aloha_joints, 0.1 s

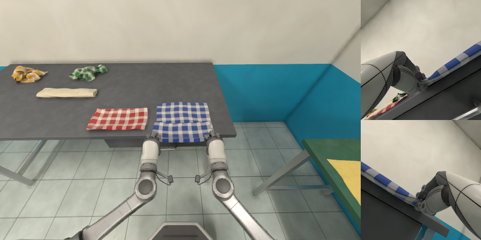R joints -10 19 -35 108 -91 -35 100, 526 -131 821, 85 1 -53, 53 1 85, 0, tips 17 41 135, 27 55 136, 6 57 136, -11 52 132. L joints -2 24 -48 107 -85 -51 98, 522 109 821, 85 1 -53, -53 -1 -85, 0, tips 17 -41 135, 26 -56 136, 8 -58 137, -11 -52 132. Torso joints 689. Base. Head 0 48. Camera 131 0 1386, 67 0 -74, 0 -100 0
[-0.036, 0.425, -0.835, 1.869, -1.476, -0.888, 1.705, 0.00, 0.017, -0.041, 0.135, 0.026, -0.056, 0.136, 0.008, -0.058, 0.137, -0.011, -0.052, 0.132, -0.166, 0.338, -0.614, 1.881, -1.585, -0.613, 1.742, 0.00, 0.017, 0.041, 0.135, 0.027, 0.055, 0.136, 0.006, 0.057, 0.136, -0.011, 0.052, 0.132, 0.689, 0.000, 0.000, 0.000, 0.001, 0.838]

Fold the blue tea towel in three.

[-0.068, 0.405, -0.829, 1.977, -1.340, -0.887, 1.520, 0.00, 0.020, -0.067, 0.125, 0.021, -0.039, 0.130, 0.006, -0.047, 0.132, -0.011, -0.052, 0.132, -0.210, 0.290, -0.608, 1.989, -1.375, -0.592, 1.465, 0.00, 0.020, 0.065, 0.125, 0.021, 0.042, 0.130, 0.006, 0.049, 0.132, -0.011, 0.051, 0.132, 0.689, 0.000, 0.000, 0.000, -0.001, 0.837]
